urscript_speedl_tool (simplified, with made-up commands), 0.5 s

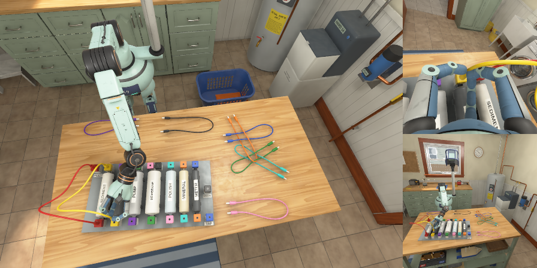R -311 806 30, -35 42 -84, -91 7 41, 2, tips 0 -15 136, 1 1 130, -7 8 131. Base. Camera 937, 4 90 44, 100 -4 0

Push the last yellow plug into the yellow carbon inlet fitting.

speedl(in_tool([0.001, 0.011, 0.034, 0.00, 0.00, 0.00]), a=5)
rq_move(255)
set_thumb([0.000, -0.002, 0.002])
set_index([0.002, 0.002, 0.004])
set_middle([-0.004, 0.002, 0.004])
set_base([0.000, 0.000, 0.000])
